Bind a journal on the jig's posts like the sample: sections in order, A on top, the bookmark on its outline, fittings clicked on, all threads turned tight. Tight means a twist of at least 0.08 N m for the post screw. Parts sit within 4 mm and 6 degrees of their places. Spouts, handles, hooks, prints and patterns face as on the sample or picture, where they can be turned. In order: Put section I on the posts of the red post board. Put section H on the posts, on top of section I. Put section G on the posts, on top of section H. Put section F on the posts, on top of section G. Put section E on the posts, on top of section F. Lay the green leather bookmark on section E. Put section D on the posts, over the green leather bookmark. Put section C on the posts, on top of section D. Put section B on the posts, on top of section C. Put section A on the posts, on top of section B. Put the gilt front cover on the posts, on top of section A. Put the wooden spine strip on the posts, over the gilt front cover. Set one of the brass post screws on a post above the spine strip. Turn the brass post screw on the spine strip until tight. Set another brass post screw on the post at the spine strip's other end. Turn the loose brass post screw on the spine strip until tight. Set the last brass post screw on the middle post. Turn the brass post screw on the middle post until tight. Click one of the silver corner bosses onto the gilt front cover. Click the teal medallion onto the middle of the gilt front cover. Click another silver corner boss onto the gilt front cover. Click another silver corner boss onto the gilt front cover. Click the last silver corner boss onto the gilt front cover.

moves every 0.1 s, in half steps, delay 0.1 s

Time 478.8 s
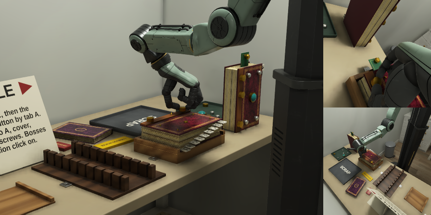C515 R518611658500600501600500492007t521537628i524572630m508554576r487552568e544537594

Rt503508497i501492496
Rt503506498i501494498r500500499
Rt503503499i500497499
Rt502503499
Rt500502499i500498499r500500501
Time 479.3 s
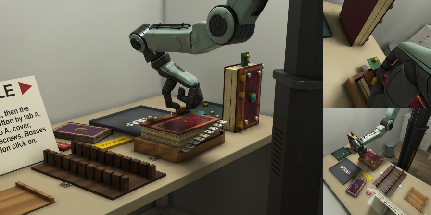C515 R518611658500600501599500490008t523537629i524572630m508554576r487552567e544536595

Rt499500500i500499500r500500501
Ri500500499
Rt500499500i500500499
R500502500i500501499
Rt500497500i500502500
Rt500497500i500503500
Rt500497500
R500500500500498500500t500499500m500499504r500498503
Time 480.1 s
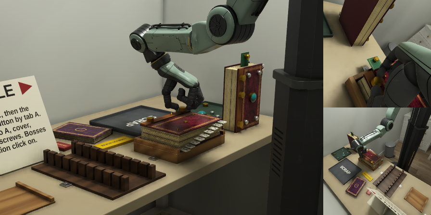C515 R518612659500600501599500490013t522533629i524576630m508554576r487552568e544536595

R500500500500494500500t500501500i499501500m500498508r500499506
R500500500500482500500m500498509r500499506
R503500500500470500500t501502500m500499508r500499507
R503500500500454500500m500500506r500498505
R503500500500436500500r500498505
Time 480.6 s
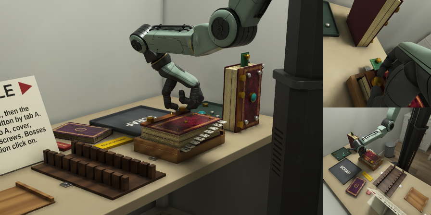C515 R518612659500600500600500503012t522534629i523577630m508552586r487550575e546539592

R503500500500424500500i500501501
R503500500500422500500
R501500502503422500500
R501500502503422500500
R501500502501424502500
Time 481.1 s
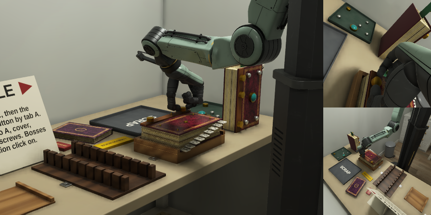C515 R519612659500600499575501566012t523535629i523578631m508552589r487548580e560547576

R503500503501426502500
R503502503501428502500
R500502503501434502500
R498500501501438502500
R500500503501442502500
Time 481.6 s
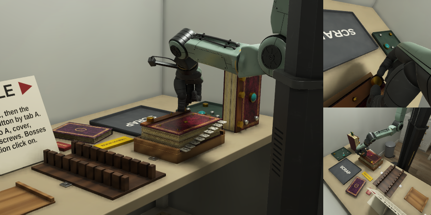C515 R519612660501600499510501599012t523535629i523578631m508552589r487548580e575551563

R500500503500446503500
R500500503500450503500
R500500500501450502500
R498500501501450502500
R498500501500450500500
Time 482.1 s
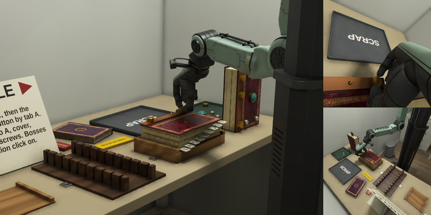C515 R519612660500600500460500592012t523535629i523578631m508552589r487548580e578551560

R498500501500450500500
R498500501498450501500
R498500501498450501500
R500500503500446500500
R500502500500442500500
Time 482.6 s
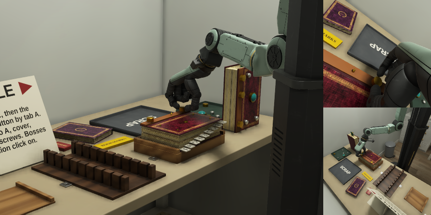C515 R518612660500600500426500567012t523535629i523578631m508552589r487548580e577551565

R498500501500440500500
R498500501500434500500
R498500501499428498500
R497500500499424498500
R497500500499422498500
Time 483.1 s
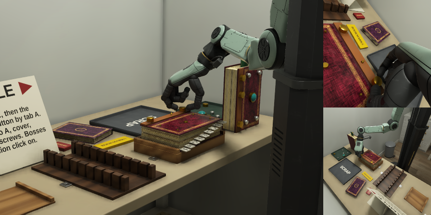C515 R518612661500600501401500512012t523535629i523578631m508552589r487548580e574549580

R499500498499422498500
R499500498499422498500
R499500498499422498500
R499500498499422498500
R497498497497422497500
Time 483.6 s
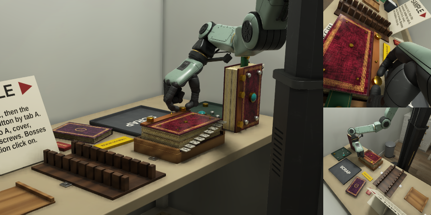C515 R517612660499600501419500442012t523535629i523578631m508552589r487548580e566540601

R499498496497426497500
R500500497500438497500
R500500497500452497500
R500498497499468498500
R500498500500482500500
